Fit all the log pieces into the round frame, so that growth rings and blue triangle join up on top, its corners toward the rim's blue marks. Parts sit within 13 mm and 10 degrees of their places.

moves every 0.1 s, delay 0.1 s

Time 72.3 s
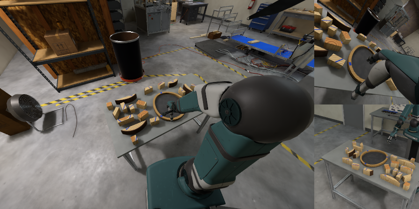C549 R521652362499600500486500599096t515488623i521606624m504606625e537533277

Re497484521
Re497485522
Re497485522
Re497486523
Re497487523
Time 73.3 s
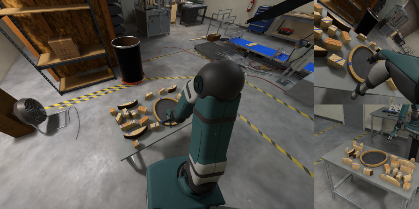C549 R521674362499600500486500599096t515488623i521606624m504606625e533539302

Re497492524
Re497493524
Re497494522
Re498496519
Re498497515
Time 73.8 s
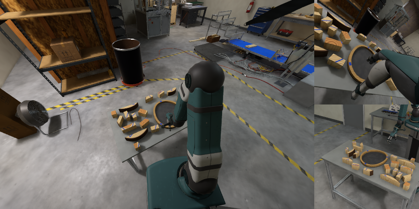C549 R521685362499600500486500599096t515488623i521606624m504606625e532546314

Re498497513
Re499497511
Re499498510
Re499498508
Re499498507
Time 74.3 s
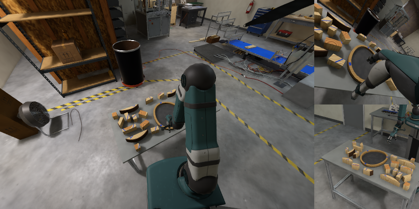C549 R521691362499600500486500599096t515488623i521606624m504606625e530551321

R500499500
Re500498504
hold
hold
hold
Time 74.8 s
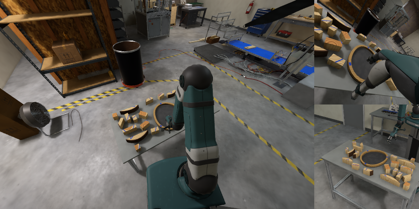C549 R521694362499600500486500599096t515488623i521606624m504606625e530553324

hold
B500500499
B503500492
B508500480
R501500501 B514500465
B519499452
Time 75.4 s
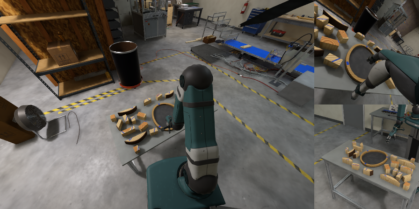C549 R521693362499600500486500599096t515488623i521606624m504606625e529553324

R501500502 B524499440
R501500501 B527498434
B528498429
B528498429
B528498430
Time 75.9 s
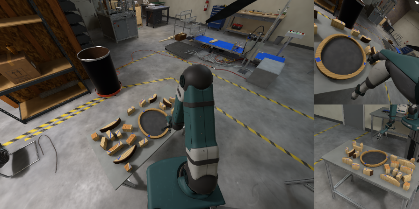C549 R521693362500600500486500599096t515488623i521606624m504606625e529553322

B527498434
B524499442
B519499453
B514499464
B508500478
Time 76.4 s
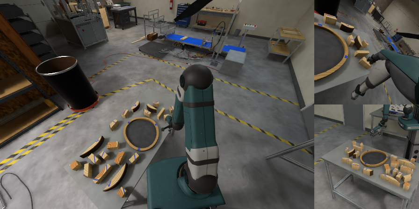C549 R521694362500600500486500599096t515488623i521606624m504606625e529553323

R500499499 B504500494
R499499499 B506500508
B512500521
B519500534
R499501502 B527501545
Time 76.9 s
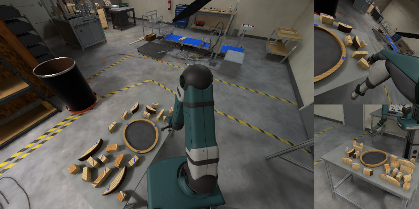C549 R521693362499600500486500599096t515488623i521606624m504606625e531553324

B533501556
B538502563
B542502570
B545503574
R499500500 B547503578
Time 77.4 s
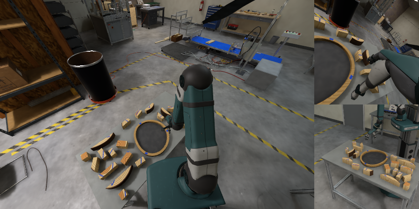C549 R520693362499600500486500599096t515488623i521606624m504606625e532553322

B547503577
B545503574
B542503571
B538503564
B534502555
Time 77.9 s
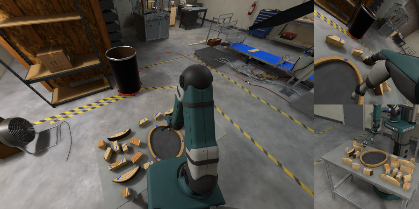C549 R520693362499600500486500599096t515488623i521606624m504606625e532553322

B528502544
R501500499 B521501534
B514501521
R501499499 B506501508
hold
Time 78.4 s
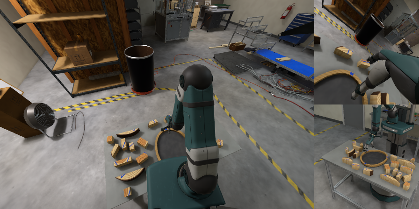C549 R521693362499600500486500599096t515488623i521606624m504606625e531553323

hold
hold
hold
R494500496496503503500 B500500500
R487499490492506506500
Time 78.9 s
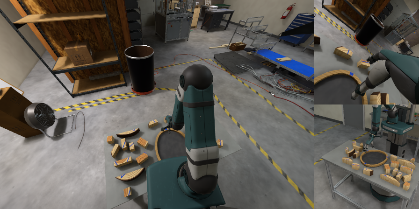C549 R520693362499600499487501599096t515488623i521606624m504606625e530553324

R476498482486511509500
R464496474479517511500
R454492469473522510500
R449489466470526507500
R450488469473526501500
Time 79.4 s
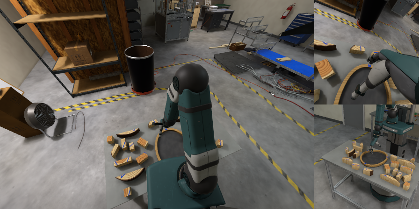C549 R502691348477592467514536592096t515488623i521606624m504606625e523548317

R457488474477522497500
R469491482485515495500
R481495490491509496500
R491498495495505498500
R496499498498502499500
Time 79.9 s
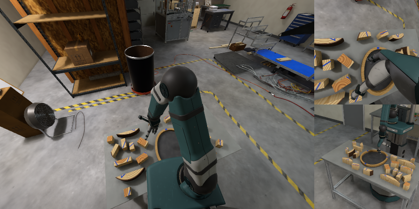C549 R485686337468580449542560569096t515488623i521606624m504606625e513547310

hold
hold
R500500500
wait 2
Rt517509502i501507497m500503500
Rt548539497i502520490m500516497
Rt559569479i504529482m500532489
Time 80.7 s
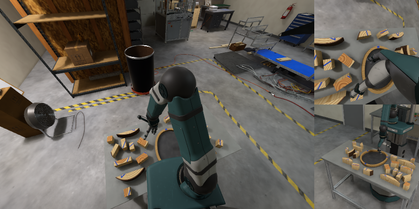C549 R485686337468580449542560568096t525492625i522609623m504608625e512547309

Rt538588459i505531476m500533485
Rt499580455m500529481
Rt481551470i502509490m500515488
Rt483522487i500502498
Rt490507497i499493505m501497502
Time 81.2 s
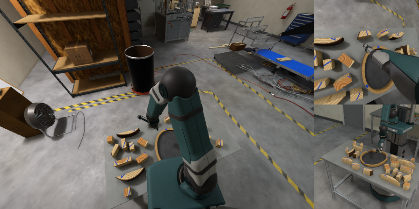C549 R485686337468580449542560568032t565598577i527641601m504651605e512547309

Rt498501500i498472513m501479512
Rt502497503i497451509m501454514
Rt502496504i498451497m500444504
Rt502497503m500457494
Rt503497501
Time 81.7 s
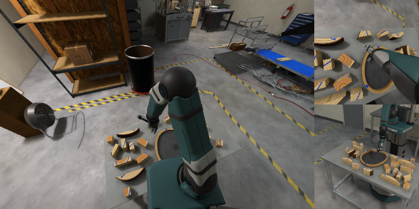C549 R485686337468580449542560568000t562598579i523587609m505597617e512547309

Rt503498501i500497498
Rm500498499
Ri499484491m500483490
R498500497500495500500i499475479m500473477
R494500492500489500500i499478478m500476476
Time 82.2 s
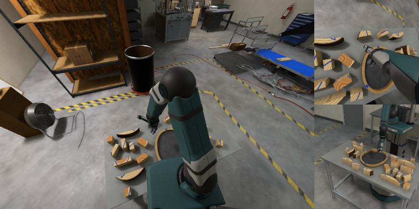C549 R484686336469580449542560568000t565596580i523571600m505574606e512547309

R489500486500479500500i500491491m500489489
R484499481500471500500i500499499m500499499
R479499479500463500500t499500500i500499498m500499498
R475500478500457500500i500498497m500498497
R472500480500455500500i500498497m500498496
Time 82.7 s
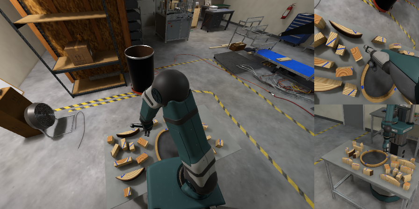C549 R477686327498580440502560580000t564596580i522556583m505557587e507547306

R469500482500455500500t499500500i500498496m500498496
R466500484500455500500t498501499i500498496m500498496
R463500485500455500500t497502499m500498496
R460500486500455500500t496502499i500499497m500499497
R457500487500455500500t496502499i500499498m500499497
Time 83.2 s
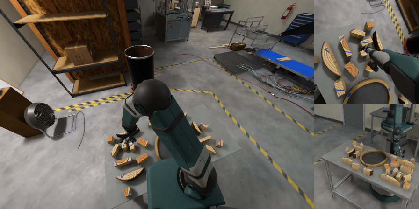C549 R461686318545580459441560554000t561597579i522552578m505554581e496550300

R453500486500456500500t504498501m500498499
R449500485500456501500t505497501
R446500483500455501500m500499500
R444500481500455500500
R441500478500455500500
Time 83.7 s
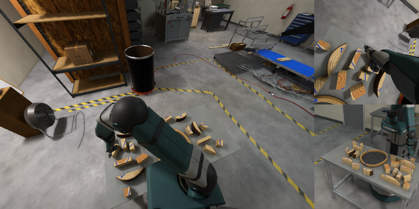C549 R435686311560580506421561491000t564596580i522552576m505552580e481558293

R440500476500456501500
R444500475500460501500
R453500477500467501500
R468500484500477501500
R481500491500486501500
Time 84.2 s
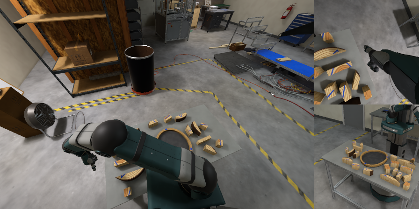C549 R406685300541580545447560441000t564595580i522552576m505552580e467572283

R491500496500493500500
R496500497500497500500
hold
hold
hold
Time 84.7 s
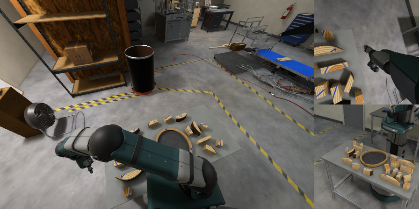C549 R401686298536580548453560436000t564595580i522552576m505552580e465576281

hold
R506500503500498500500
R513500505500496500500
R524499509500494500500
R533499513500492500500
R542499516500490500500
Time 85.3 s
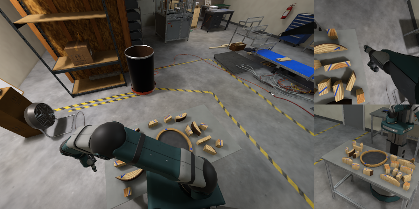C549 R407686300533580550456560433000t564595580i522552576m505552580e467571282

R548499517500488500500
R551500518500488500500
R550500518500489500500
R545499516500491499500
R539499513500493499500
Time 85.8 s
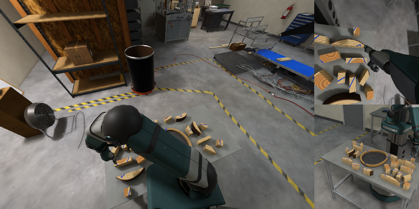C549 R431686310521580556471560426000t564595580i522552576m505552580e479558286

R527500509500495499500
R516500505
R508500503500499500500
hold
R501500501
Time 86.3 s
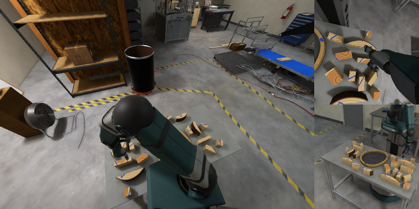C549 R445686315517580558477560423000t564595580i522552576m505552580e485553289

hold
R500500500
hold
R502500500
R507500504500502500500
R515500509500504500500
